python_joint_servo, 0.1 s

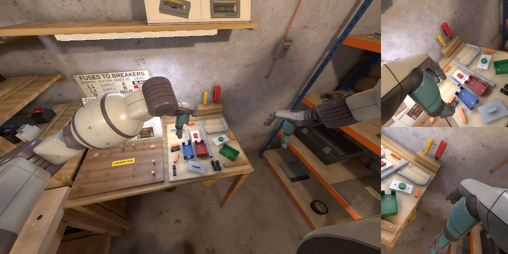R joints -2 130 -25 128 22 -15 104, 501 -481 1064, 0 0 -100, 100 0 0, 119, tips 21 -14 152, 30 130 154, 6 130 155. L joints 74 32 -63 129 44 -97 60, 548 -31 1118, 0 0 -100, -94 35 1, 70, tips 22 -13 153, 30 -103 155, 6 -103 155. Torso joints 545. Base. Head -8 45. Camera 140 -11 1526, 70 -10 -71, -14 -99 0
right.servo_j([-0.034, 2.273, -0.440, 2.236, 0.388, -0.266, 1.822])
right.gripper.move(0.119)
right.move_thumb(0.021, -0.014, 0.152)
right.move_index(0.030, 0.130, 0.154)
right.move_middle(0.006, 0.130, 0.155)
left.servo_j([1.299, 0.558, -1.097, 2.253, 0.763, -1.686, 1.040])
left.gripper.move(0.070)
left.move_thumb(0.022, -0.013, 0.153)
left.move_index(0.030, -0.103, 0.155)
left.move_middle(0.006, -0.103, 0.155)
torso.move(0.545)
base.move(0.000, 0.000, 0.000)
head.move(-0.136, 0.784)

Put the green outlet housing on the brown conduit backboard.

right.servo_j([-0.033, 2.275, -0.439, 2.239, 0.389, -0.269, 1.823])
left.servo_j([1.298, 0.561, -1.096, 2.256, 0.764, -1.685, 1.039])
left.move_middle(0.006, -0.102, 0.154)
base.move(0.013, -0.031, 0.000)
